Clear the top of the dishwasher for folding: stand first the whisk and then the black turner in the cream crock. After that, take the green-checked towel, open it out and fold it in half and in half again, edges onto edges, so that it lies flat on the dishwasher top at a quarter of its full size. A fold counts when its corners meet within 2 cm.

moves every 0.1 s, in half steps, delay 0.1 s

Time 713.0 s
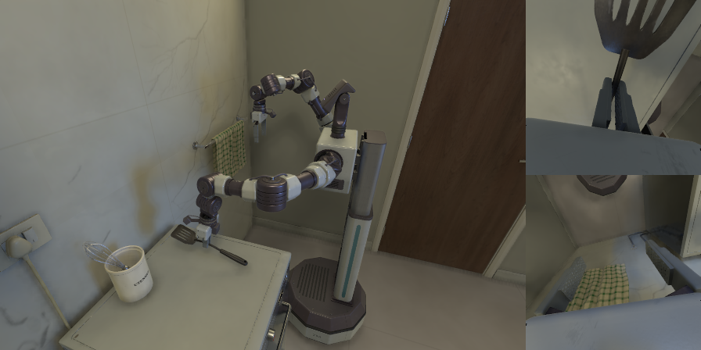C529 R499615560500600500466500406104e556548587 L440686437478598503525502597008e510607413

L450404465507482545500
L447402462505480544500
L445404460505480542500
L438404458502480540500e516496490
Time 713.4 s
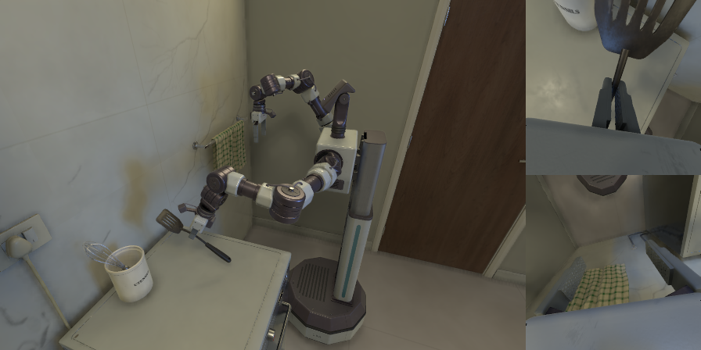C529 R499615560500600500466500406104e556548587 L428666429448585503511503599008e521610405

L435406454501478536500
L433404453499478535500
L433406451499476533500
L433404451498476531500
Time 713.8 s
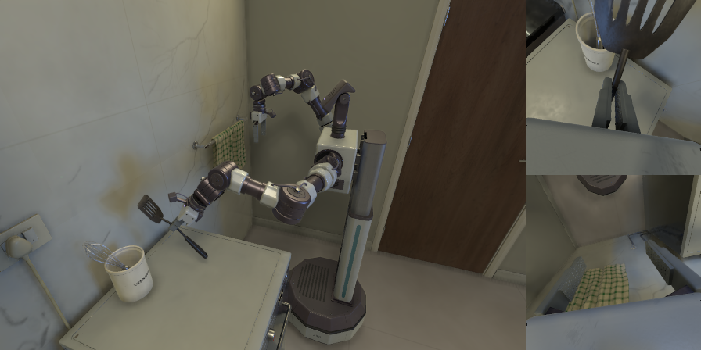C529 R499615560500600500466500406104e556548587 L414646419427568495495502600008e523609404

L435404450498476531500
L433406453499478533500
L433416453498478531500
L427434454497480527500
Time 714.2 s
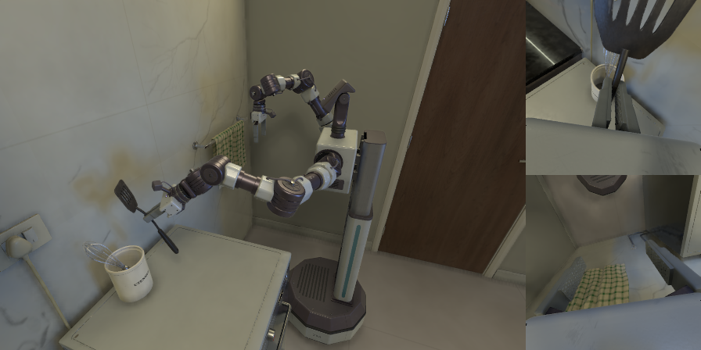C529 R499615560500600500466500406104e556548587 L400627408416550481477499597008e519605408

L422456459497482523500e449478549
L421480463496486519500e441484559
L431494471495490513500
L451502481496494509500
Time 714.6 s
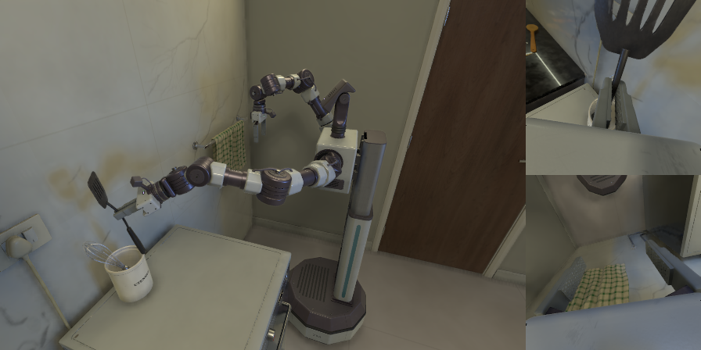C529 R499615560500600500466500406104e556548588 L383617398412535469465495594008e509600417

L469502490497496505500
L489500496
L500498502
hold
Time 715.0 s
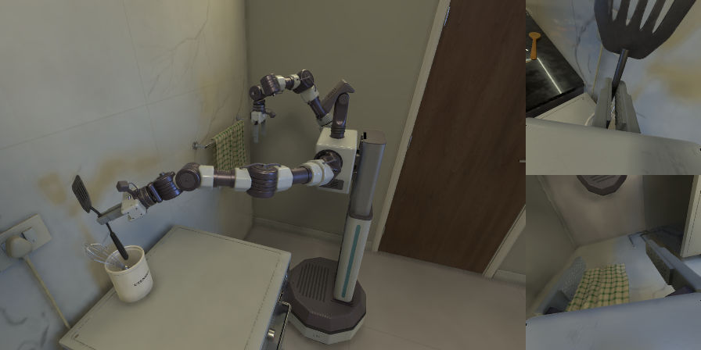C529 R498615560500600500466500406104e556548587 L374618395412531466462495592008e501601425

hold
hold
hold
hold
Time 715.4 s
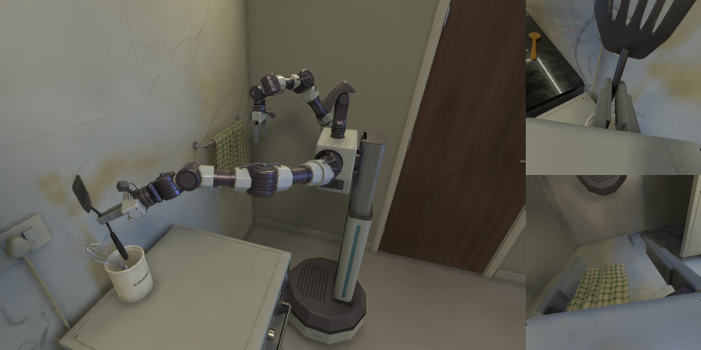C529 R499615560500600500466500406104e556548587 L374618395412531466462495593008e501601425

L507496505
hold
hold
hold
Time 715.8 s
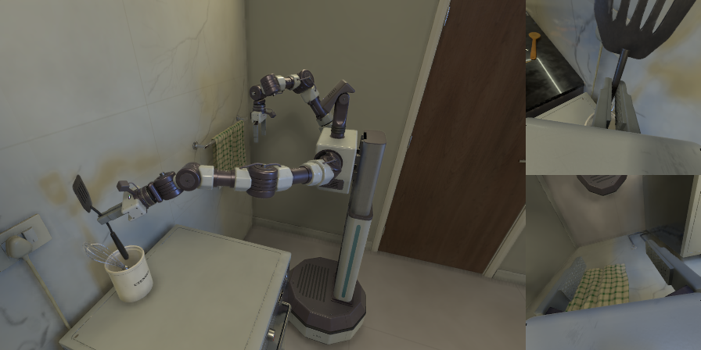C529 R499615560500600500466500406104e556548587 L375618395412531466462495593008e501601425

L502510502
L502526502502500500500
L500550500502500498500
L498570498503500495500
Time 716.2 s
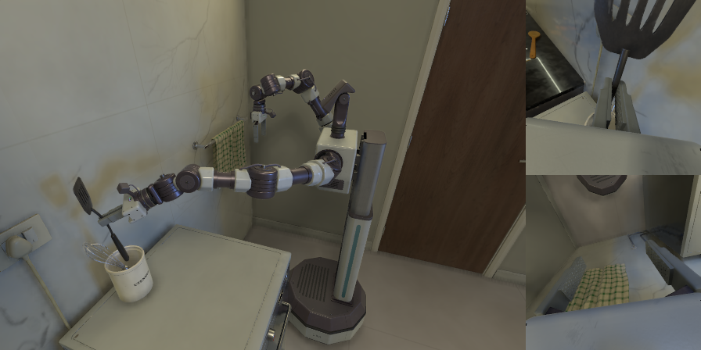C529 R499615560500600500466500406104e556548587 L374621395412532466462495592008e501602425

L498582498503500493500
L498586500502500491500
L500586502502500491500
L502584502504500491500
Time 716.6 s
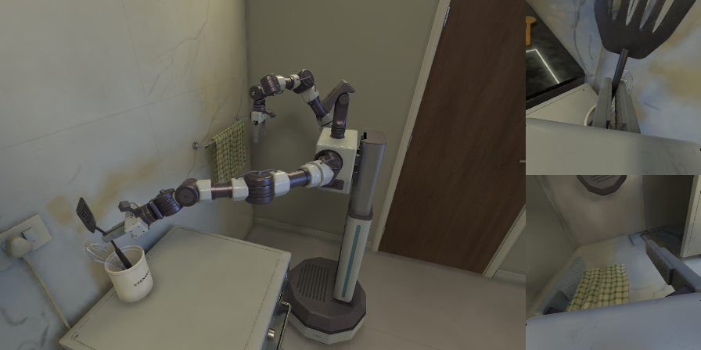C529 R498615560500600500466500406104e556548587 L373638394413537466462495592008e498609426

L502578502505500493500
L502570502503500493500
L504556501
L505538503
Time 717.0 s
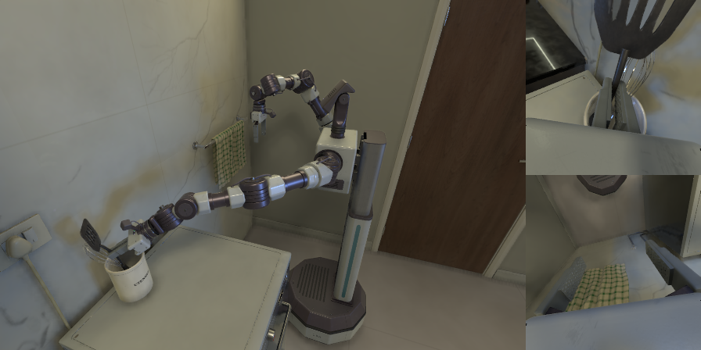C529 R499615560500600500466500406104e556548587 L372656394416543467462495592008e494617431

L507520503
L509508502500500500500
hold
L507500503
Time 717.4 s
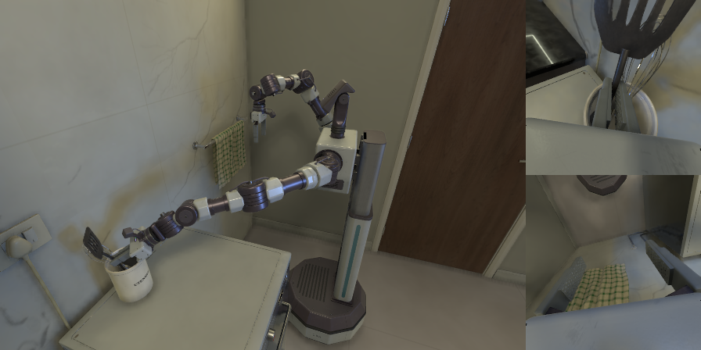C529 R499615560500600500466500406104e556548587 L372662394416543467462495592008e494620432

hold
hold
R502500502500500500460 L507500503500500500519
R504500501500500500460
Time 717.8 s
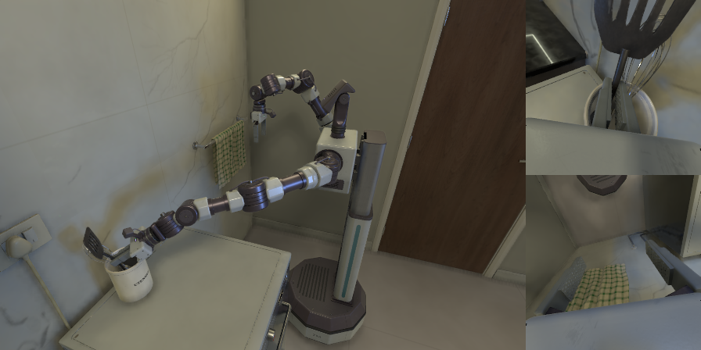C529 R499615560500600500466500406104e556548587 L372662394416543467462495592008e493621432

R504500501500500500460
R504498501500500500460
R504498501500500500460
R504498501500500500465
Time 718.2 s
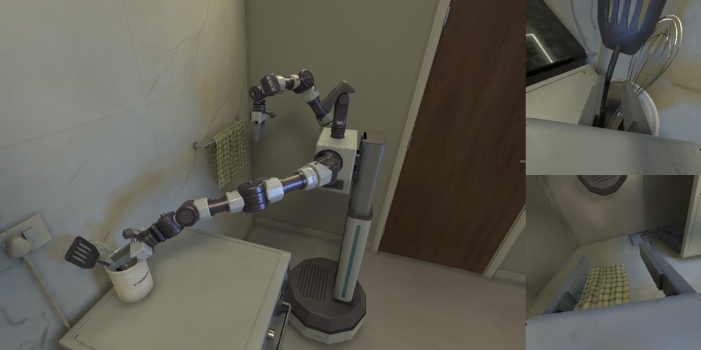C529 R498615560500600500466500406079e556548587 L372663394416544468462495592027e494621432

hold
R504500501
hold
hold
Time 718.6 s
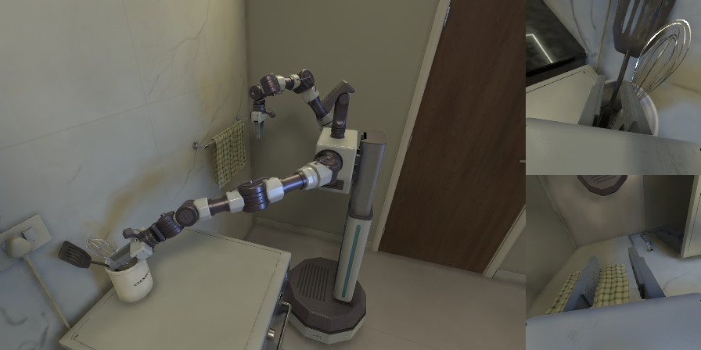C529 R499615560501600500466501406044e556548587 L372662394416543468462495592027e494621432

R505500503
R505502505500496502500 L507494503
R506506511501492504500e504496511 L511490506
R509514525501482506500e514492530 L522482508
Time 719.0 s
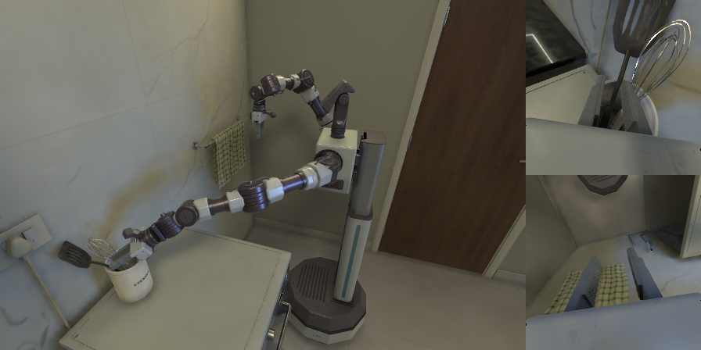C529 R499615560500600501468500405044e556548588 L372662394416543468462495592027e494620432

R514520538504470509500e520496547 L531476512
R520528547507458515500e524500565 L540470514
R520534555510450520500e528506574 L542466518502502498500
R516534556513448524500e528512578 L543464520
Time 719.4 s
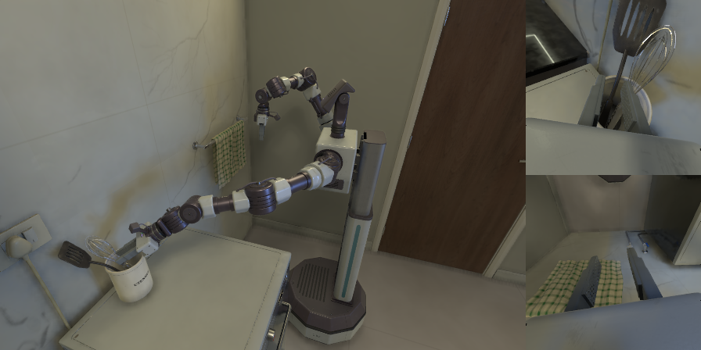C529 R501621568491600504491503400044e561546598 L378658396416543467462495592027e500616423

R513530552513448524500 L541468518502502498500
R511528551515446525500 L540470516501502496500
R510528547515448525500 L538470517501504496500
R512528549517448525500 L541470520502504498500
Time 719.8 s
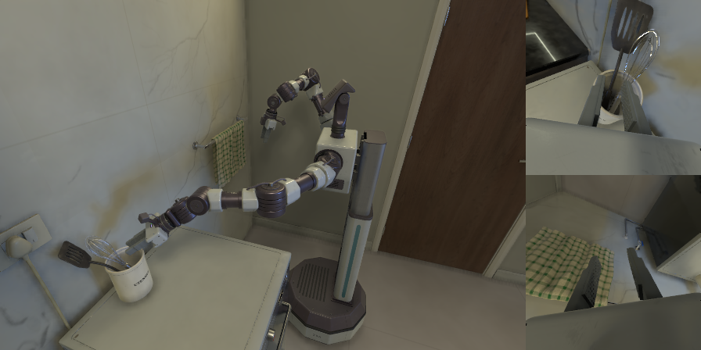C529 R503628580471595507529516406044e569549615 L386651400417546469463495593027e508613415

R513530552519448523500 L544472524502504498500
R512534557520446518500e534530565 L548474535502504498500
R511536563521448512500 L550478545500506500500
R510540569524448509500 L552480555500506502500
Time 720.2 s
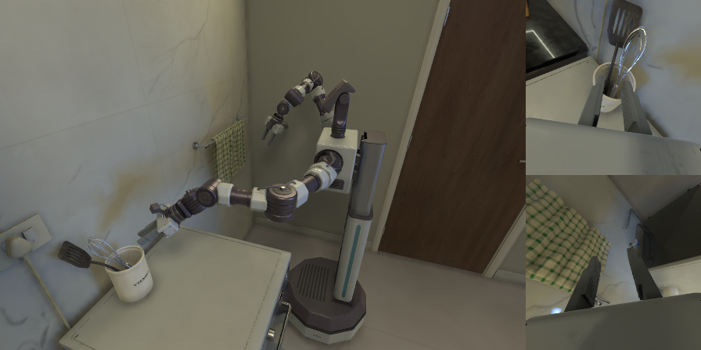C529 R505635591454589505559534427044e577554629 L395646406416547472466495594027e515612409

R511544571526446507500 L555482560500508502500
R511544571526446507500 L558480564501508504500
R511542573528446506500 L560482563501508504500
R513542573528446506500e545566558 L558482564500508502500
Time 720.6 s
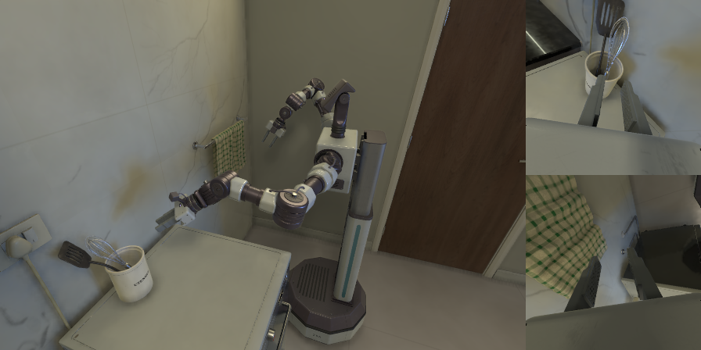C529 R507644606448586502579548462044e584566645 L407642418414545477471494596027e522614403

R513544571528446506500 L556482564500508502500
R511544571528446506500 L556482564501508504500
R511544571528446506500 L555486566501510504500
R509542572529448510500 L550496575501516504500
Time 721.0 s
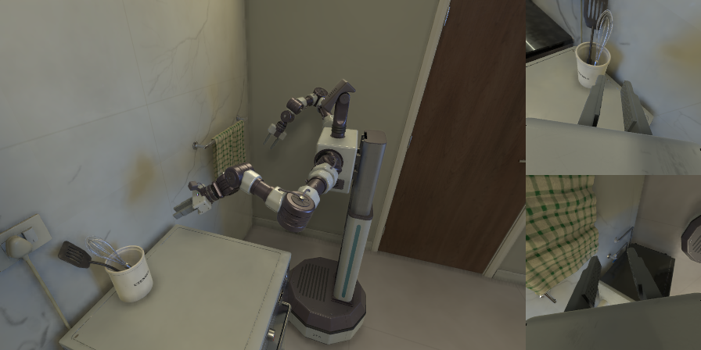C529 R509654621445583497583555505044e595582657 L419639431411543482477493597027e526615401

R507542572530448514500 L544506587503522505500
R503540573530450516500e559592527 L535518601504530509500
R499540572529450521500 L529530612504536511500
R497540572529450523500 L527538619506538511500
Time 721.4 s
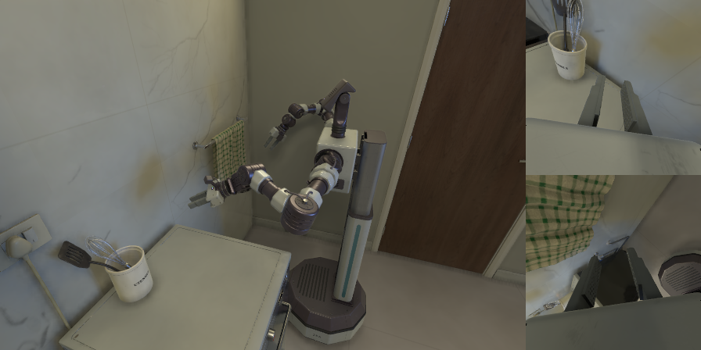C529 R509663636439579492568557546044e608601664 L427641450407538499495491600027e529617400

R497540572529450523500 L527540623506540511500
R496540570529450523500 L529540623506542511500
R498540570530450525500 L531540622509544512500
R498538570530450525500 L531538620509542512500e472506514
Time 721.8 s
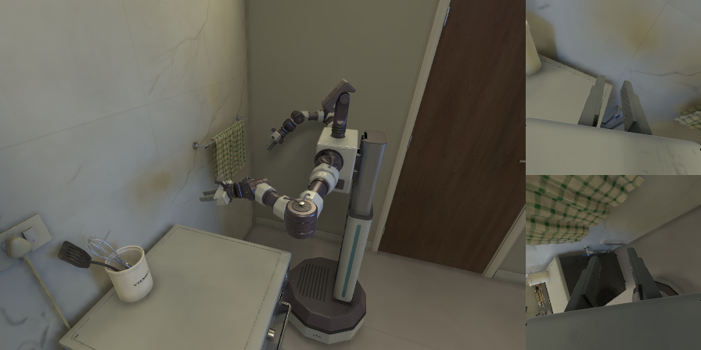C529 R508672652431570483535553577044e619614665 L433649476408530527524488596027e530621399

R500538569529452523500e494518501 L531538618507542513500e452504526
R498540568532454524500e480516502 L531542618507540515500
R496542562530456525500e471512506 L528546615511538514500
R491534555530466526500e470510504 L529554608515532511500e424542559
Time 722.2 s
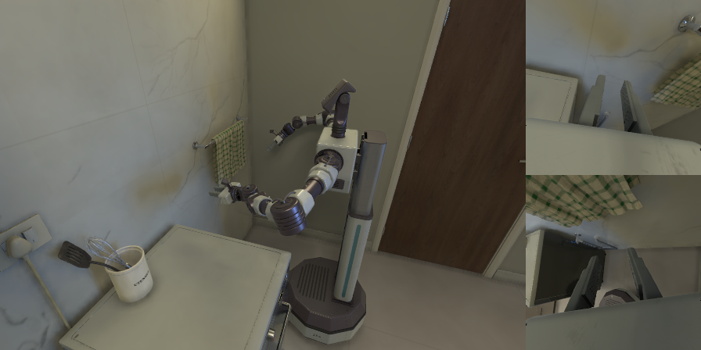C529 R508681667427563472497537593044e619619665 L440658502418520554552487584027e521622404

R487534546530476526500e475518505 L525560601518524509500
R483532536530486528500 L524572597524518507500
R480530531531494532500 L522578596530514506500
R477528529532496534500 L521582594532510506500
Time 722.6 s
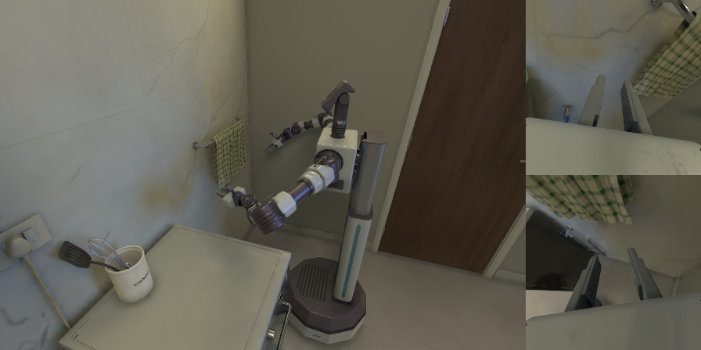C529 R504689676420554473476513596044e614622666 L444672524428506569566479572027e505634418

R477528527530498535500 L519582592532510506500
R477528527530498535500 L519584594531510504500e482618620
R477526527530498535500 L519580590531510504500e500612620
R478522523527498533500 L519574584527508505500e523610610
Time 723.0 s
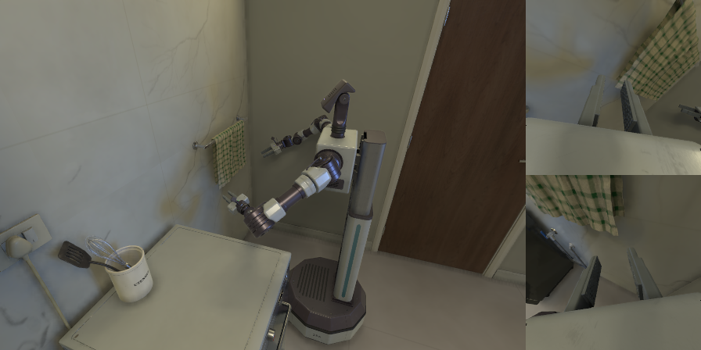C529 R499695683409538481474485595044e609629666 L448690544433487573572466560027e498659441

R483520518524498528500 L517566572525506503500e542604593
R490512512519498521500 L512548549519504502500
R493504506511498514500 L508530529511504502500
R496500501506500507500 L502512512504502499500
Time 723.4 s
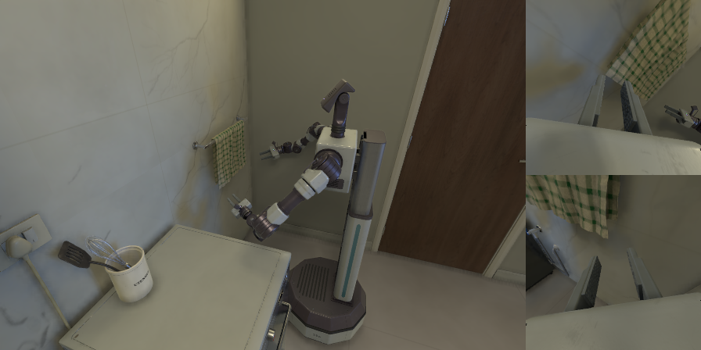C529 R496700687404524484476466591044e601640664 L451703558437474573576459550027e504680462

hold
hold
hold
hold
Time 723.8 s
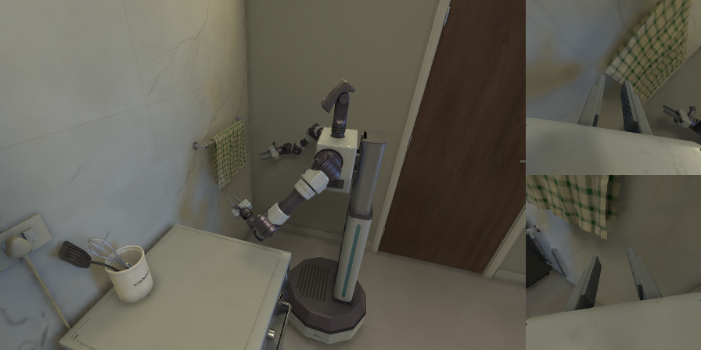C529 R495700687404523484477464590044e599643664 L451704559438473574576458549027e506682464

hold
R501496496 L499498496
R503494495 L497498495
R503494495
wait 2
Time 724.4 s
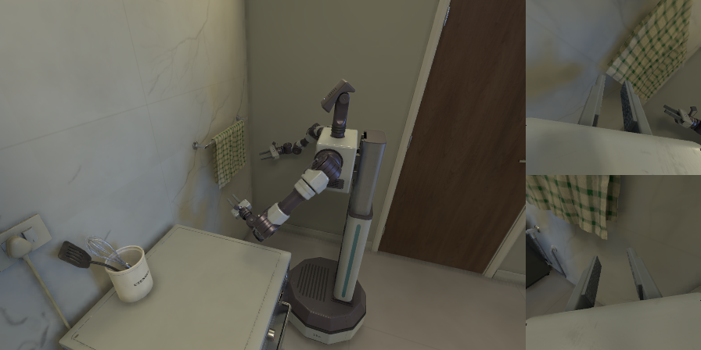C529 R496700687404523484477464590044e600642664 L451704559438474574576458549027e505682464

hold
R489500496 L491500508502500502515
R472504494 L478502521
R451512490 L459506539
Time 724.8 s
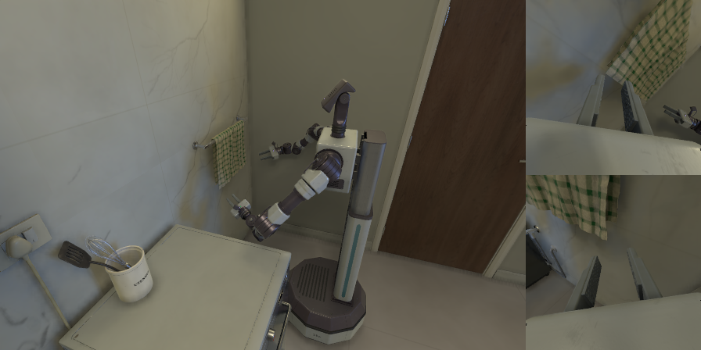C529 R494700687404523484477464590044e599642664 L450704560438472573576458549033e506682465

R434516487 L445508552
R425518485 L439508560
R428516486 L441508559500498500500
R435514483 L449502558
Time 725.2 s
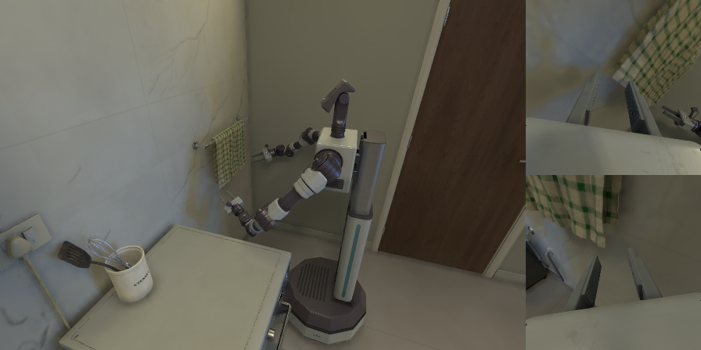C529 R480704685404523484476464590044e588649661 L438706572438472573577458549042e507685479

R444510477 L460498553
R457502470500502502500 L479492545
R470498463 L496486540
R477496460 L505478536
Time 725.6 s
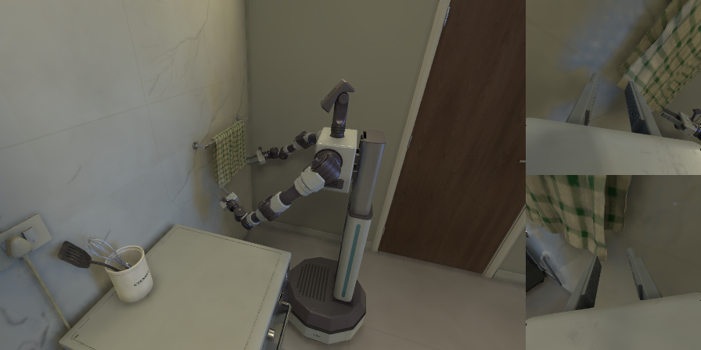C529 R468707680404522484477464591044e578654656 L431706583438472573576458549042e512686500

R481494459 L507478533
R485498466 L506482527
R489498478 L504484518
hold
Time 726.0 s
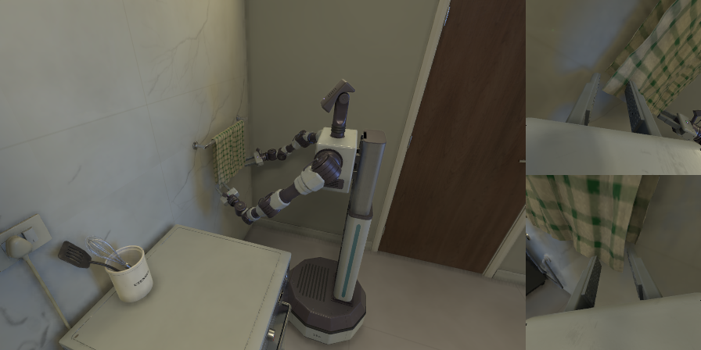C529 R464706673404522485477464591044e576652656 L431702590437472573576458549042e512684504

R501496494 L504494499
hold
hold
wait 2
L505496495
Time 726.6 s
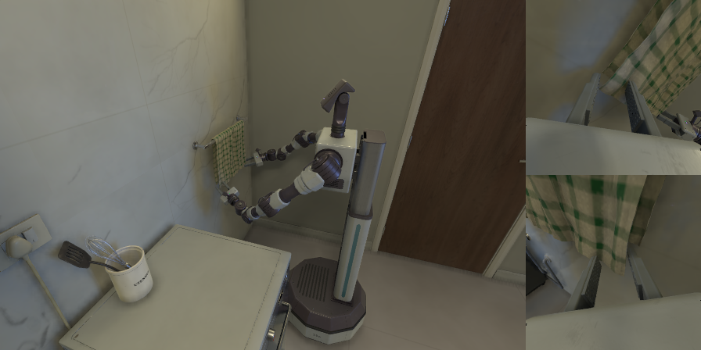C529 R464706673404522484477464591044e576652656 L431702591437472573576458549042e511684505

L507494494
hold
hold
hold
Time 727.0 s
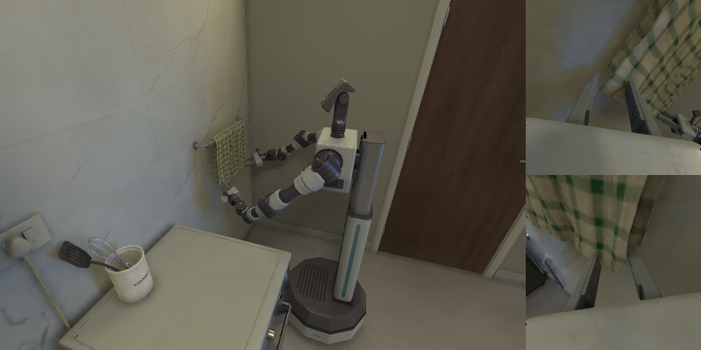C529 R464707673404522484477464591044e576652656 L432702591437472573576458549042e511684503

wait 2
R502496498500500500460 L503496495500500500490
R502496498500500500460 L503496495500500500490
R501496496500500500460 L502496498500500500490
R501496496500500500464 L502496498500500500490
L504496497500500500490
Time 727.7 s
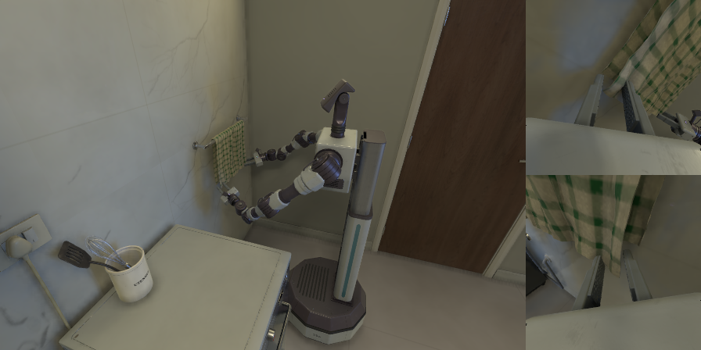C529 R464706673404522484477464591027e576652656 L432702590437472573576458549032e510684503

L503496495500500500490
L504496497500500500490
L504496497500500500491
L504496497500500500494
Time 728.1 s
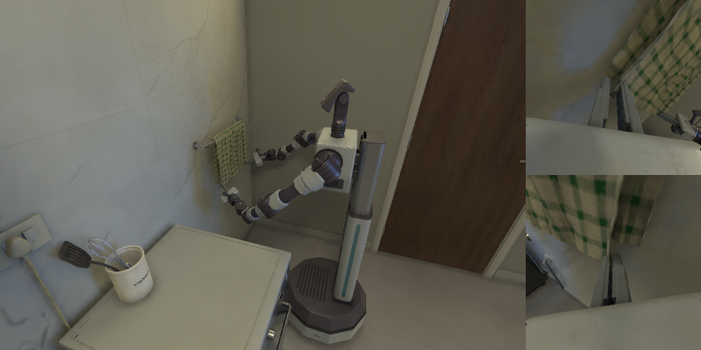C529 R464706673404522484477464591002e576652656 L432702590437473573576458549012e510684503

hold
hold
hold
hold
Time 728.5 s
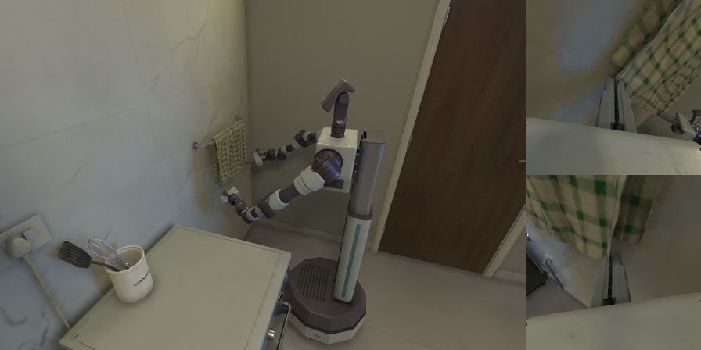C529 R464706673404522484477464591002e576652656 L432702591437473573576458549002e510684503

hold
hold
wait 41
R507482493496498501500 L507480494504502499500
R512462489489496504500 L512462491507504496500e468480464
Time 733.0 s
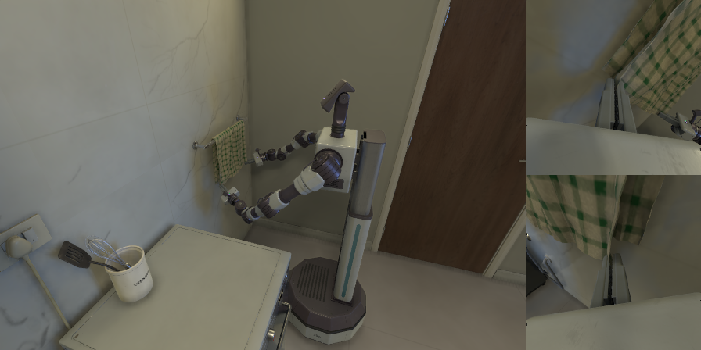C529 R464706673404522484477464591002e576652656 L432702591437473573576458549002e510684503

R521434481481492506500 L521436483511506492500e446460436
R526410476473488508500 L530416477514508487500e439448421
R533386473464486512500 L537394472517510484500
R538372468458484513500 L543378471521512481500
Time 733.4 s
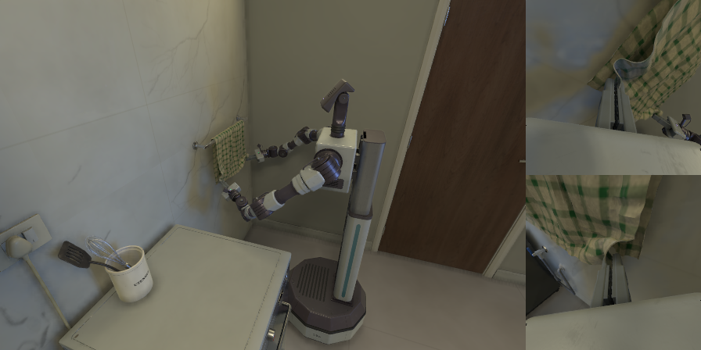C529 R467694670404516477474476593002e582645660 L435690588438471573575450543002e500676489

R540364467458482513500 L543370471523512481500
R543362469456482513500 L545368470523512481500e467442439
R543362469456482513500e539472510 L545370470523512481500e473442448
R541362469456482513500e534474507 L543370471523514481500e478444453
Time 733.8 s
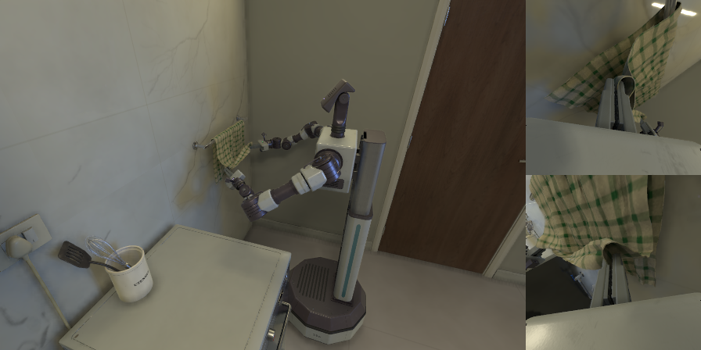C529 R475667664407498464464502593002e594637664 L444665582440469574569434529002e491664473

R537364464460480512500 L540370465523512483500e484450454
R534368456464480512500 L536372458522510487500e487450456
R529370441469476510500 L531374444521508494500e492450451
R522370430473472510500 L527374431520506500500e496448444
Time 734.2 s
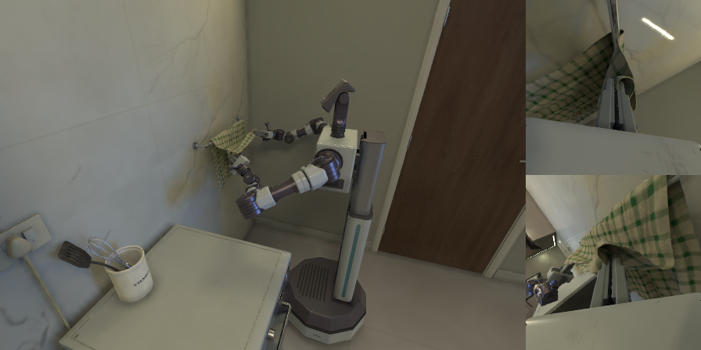C529 R483639657413478456451525583002e603631666 L453638575442466573561422513002e487653462

R518376419479470508500 L521378422521506504500e502450440
R514376411483468508500 L519376416522504506500e507448433
R514380411485468507500 L519378414520504506500e511446436
R517378413486468509500 L519378414520502508500e515444436
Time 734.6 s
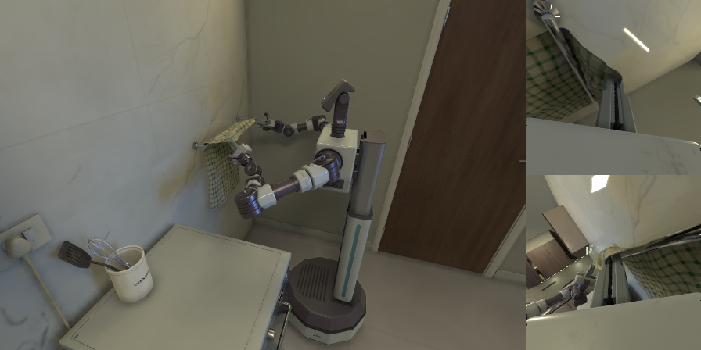C529 R487612641426465443433534566002e603627666 L457612560445455570562422499002e488642449

R517378415484468510500 L519376414520502508500
R517376413484468510500 L519376414520504506500
R517378415483468508500 L519378412520504506500
R517378415485468507500 L518380410520502508500e535444440
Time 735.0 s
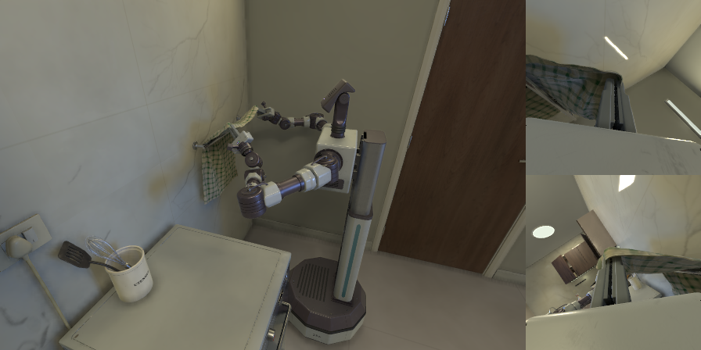C529 R489586623443453432418536544002e596623666 L461586542449443564566426486002e492629435

R519380412485468507500 L520382410520502508500
R520388410487470507500e429472484 L522388408518500507500
R521404402490470502500e431464482 L522402397515496503500
R522420391497470496500 L523416385513492501500
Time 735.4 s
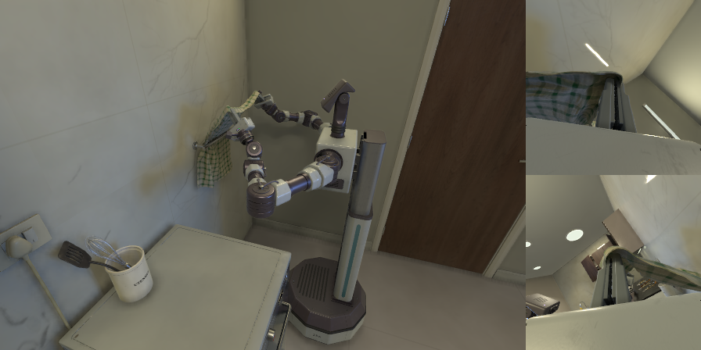C529 R493562604462444427409536520002e583618664 L465561523452432556569432476002e501619421

R526438378503472493500 L525434372508488500500
R527454372508474490500 L526450368506486499500
R526460368510476488500 L527454362504484497500
R527462366511476485500e443444463 L527456362504482497500
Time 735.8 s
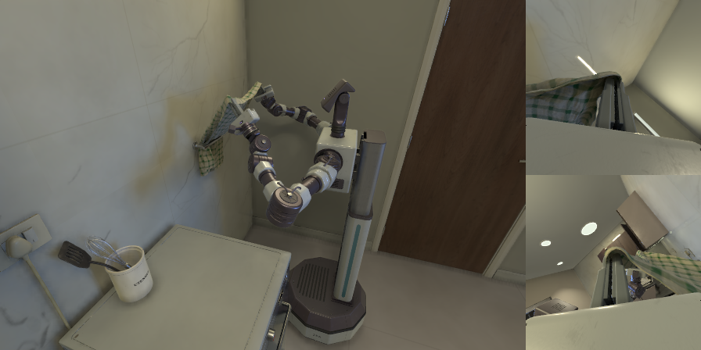C529 R497548579475446419408540501002e572609659 L469547497448429547571433477002e521616404

R528464368511476485500e444440456 L525458364504482497500
R526464368511474485500 L525458364504482497500
R526462370511474485500 L527458364504482497500e583534477
R527462372512476487500 L525458364505484497500e563532487
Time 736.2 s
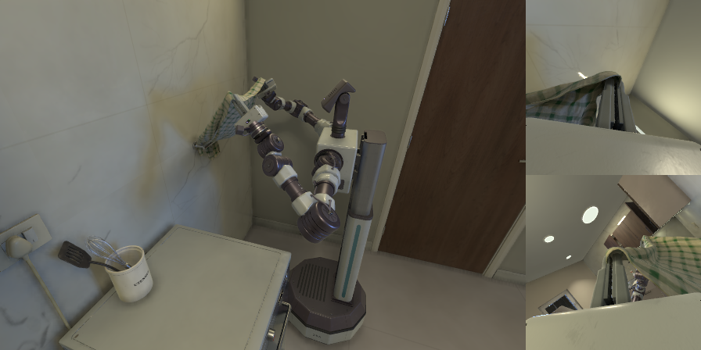C529 R502540550486455412414549488002e559597650 L474538468441429538572432484002e545621393

R527464372509478486500 L525458364505484495500e551526491
R527468372509478484500 L523462366503482493500e543520493
R524478370508486480500 L521472363502478489500
R520488367507494476500 L512486363503478483500
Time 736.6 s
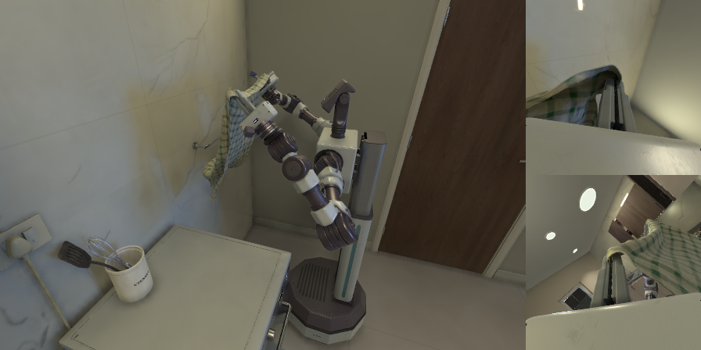C529 R507533522498463407423560478002e547585634 L478530438434430528571430491002e558627391

R517502366506504472500e473446420 L504500362503476475500
R513512367506512468500e483442416 L498510362504474469500e518482498
R511518365505516466500e489442406 L496516362503474467500e508470498
R509522363505518464500e492444393 L496520360503474465500
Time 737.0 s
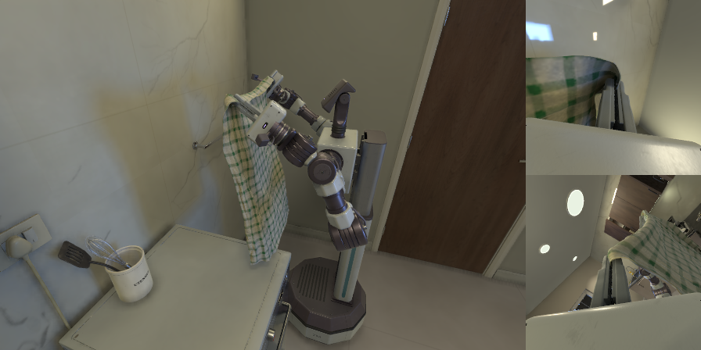C529 R510533492491469405436575482002e540574616 L479530408420442514559419501002e564626390

R507522364505518464500e500444384 L493522358503474463500
R507522366505518466500e509446376 L496522360503474465500
R509520378506518468500e515454376 L498518372501476467500
R509518396504516471500e519464386 L501514387500478471500
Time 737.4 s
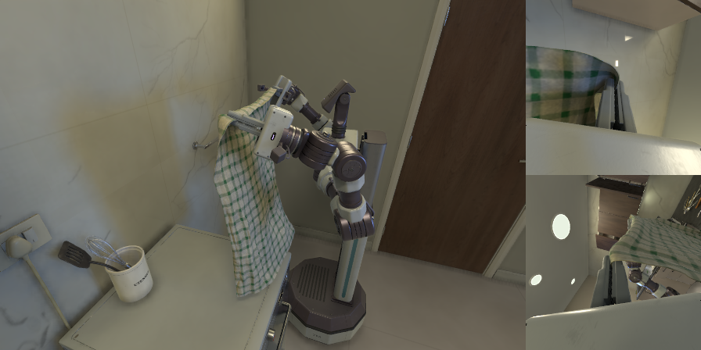C529 R511538462473478406456589492002e540562592 L477535377406465498535407508002e568615390

R507512427502512479500e519478412 L502508422500482480500
R503508456501508487500e514488438 L502502451501486487500
R501502484501504494500 L500498480
L501498496
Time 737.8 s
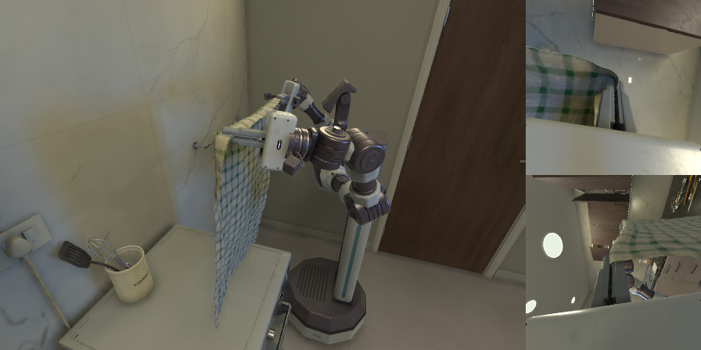C529 R512541444463485408470595497002e544557574 L477537358403480486518402510002e574601393

hold
L502498502
hold
R504498501500500498500
